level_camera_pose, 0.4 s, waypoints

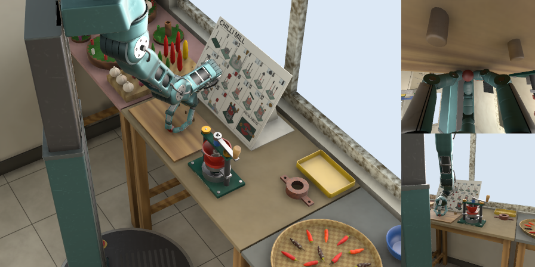R -103 1557 1710, -43 64 -63, 53 -38 -76, 15, tips 0 -19 151, 16 9 151, -9 5 148. Base. Camera 1590, 0 68 73, 100 0 0
R474889678457564437553462424015t500500500i500500500m500500500 B500500500

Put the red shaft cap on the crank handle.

R474888678459569441552464422000t500507497i493494497m501499499
